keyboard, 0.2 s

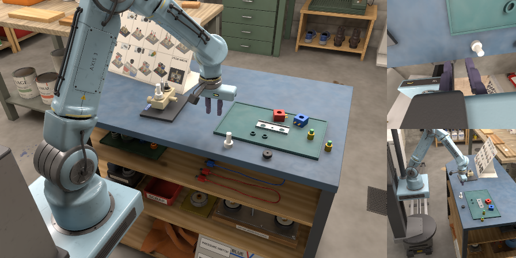R 34 566 868, 0 100 -1, 93 0 -36, 24. Base. Camera 675, -2 59 81, 100 3 0

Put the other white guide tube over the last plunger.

> d28 f13 s25
